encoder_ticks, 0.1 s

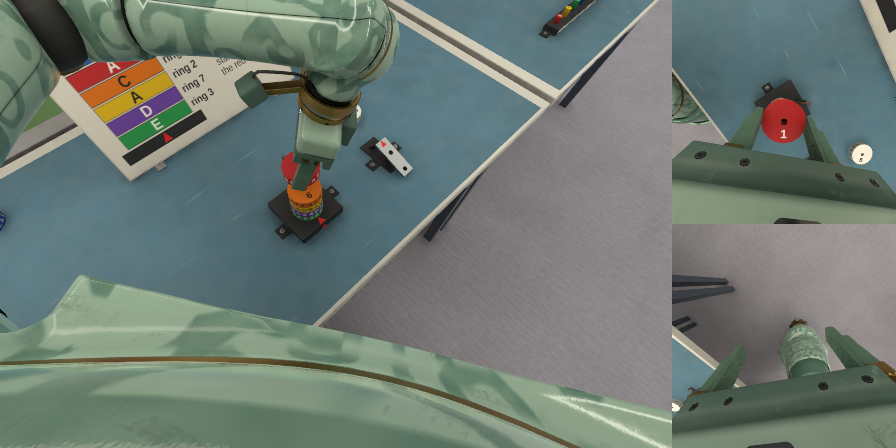R joints 130 92 -125 124 -127 108 -124, 340 -423 187, 0 0 -100, -84 -54 0, 110. L joints 87 25 -91 110 134 -135 -123, 392 125 151, -7 30 -95, 98 19 -1, 56. Torso joints 347. Base. Head 12 64. Camera 123 13 542, 42 9 -90, 22 -98 0
3523,3091,625,3462,608,3279,634,110,3043,2332,1017,3297,3573,508,648,56,347,0,0,2048,2190,2779

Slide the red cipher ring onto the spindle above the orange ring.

3523,3090,625,3462,608,3279,634,110,3023,2331,1018,3290,3551,510,642,46,347,0,0,2048,2190,2779
